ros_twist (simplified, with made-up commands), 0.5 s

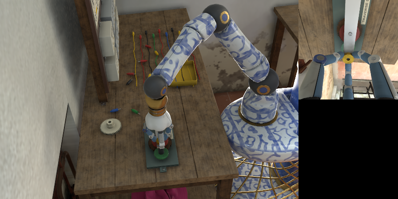R 499 135 110, 0 0 -100, -85 53 0, 24, tips 0 -20 145, 18 10 146, -17 10 146. Base. Camera 605 931 1037, -8 -74 -67, -98 18 -8

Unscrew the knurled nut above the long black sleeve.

twist: {linear: {x: 0.001, y: -0.002, z: 0.000}, angular: {x: -0.01, y: 0.00, z: 1.72}}
gripper: {position: 0.026}
thumb: {thumb_x: 0.000, thumb_y: -0.018, thumb_z: 0.006}
index: {index_x: 0.030, index_y: 0.016, index_z: 0.014}
middle: {middle_x: -0.026, middle_y: 0.017, middle_z: 0.014}
cmd_vel: {linear: {x: 0.000, y: 0.000}, angular: {z: 0.000}}
